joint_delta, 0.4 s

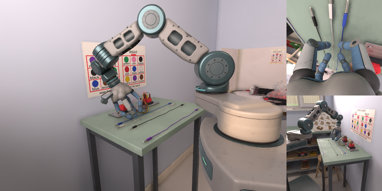R joints 68 -70 44 85 41 76 35, 440 -233 884, -47 -17 -87, 34 -94 1, 36, tips 0 -28 158, 28 0 158, 0 28 158, -28 0 157. Torso joints 578. Base. Camera 239 434 1120, 22 -95 -22, -98 -22 -4

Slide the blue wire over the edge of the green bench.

R487489518477473511546499t500500500i500500500m500500500r500500500 B500500500
